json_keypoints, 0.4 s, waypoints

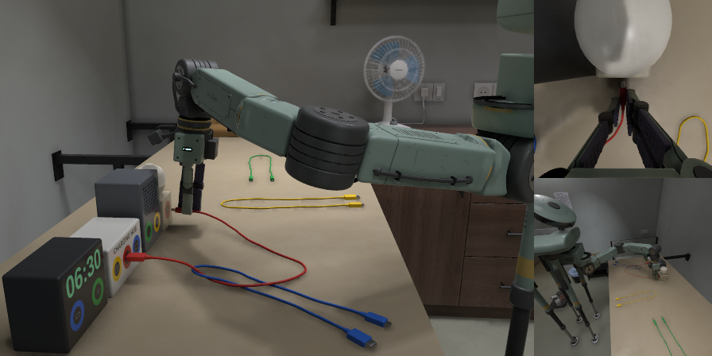R 789 -93 47, 11 0 -99, -1 -100 0, 10. Base. Camera 561 814 354, 8 -96 -26, -100 -8 0
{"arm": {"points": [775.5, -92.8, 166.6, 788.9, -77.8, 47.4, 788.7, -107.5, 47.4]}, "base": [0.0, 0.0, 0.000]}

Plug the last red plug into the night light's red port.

{"arm": {"points": [790.5, -93.5, 168.9, 797.5, -82.9, 49.2, 797.4, -102.9, 49.0]}, "base": [-0.4, -0.3, 0.000]}
